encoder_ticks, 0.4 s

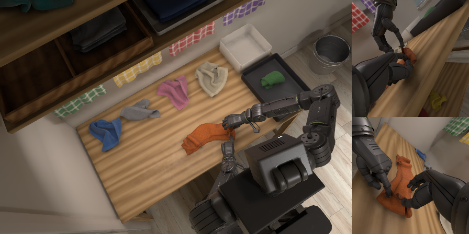R joints 48 57 -99 102 62 -8 -11, 396 -153 866, 8 15 -99, 47 86 17, 32, tips 12 17 105, 18 61 105, 3 62 105, -11 62 102, -23 64 92. L joints -3 7 -60 82 -53 -29 65, 329 -107 795, 31 -20 -93, -79 50 -37, 0, tips 28 -65 79, 25 -94 100, 5 -34 54, -8 -32 49, -19 -32 46. Torso joints 880. Base. Camera 57 228 2288, 36 -11 -93, -51 -85 -10
2590,2692,926,3204,2750,1957,1925,32,12,17,105,18,61,105,3,62,105,-11,62,102,-23,64,92,2008,2127,1371,2976,1440,1718,2791,0,28,-65,79,25,-94,100,5,-34,54,-8,-32,49,-19,-32,46,880,0,0,2048

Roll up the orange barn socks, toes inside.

2745,2648,619,3118,2784,2252,1959,32,12,17,105,18,61,105,3,62,105,-11,62,102,-23,64,92,2008,2127,1370,2977,1441,1718,2790,0,28,-65,79,25,-92,102,5,-34,54,-8,-32,49,-19,-32,45,880,0,0,2048
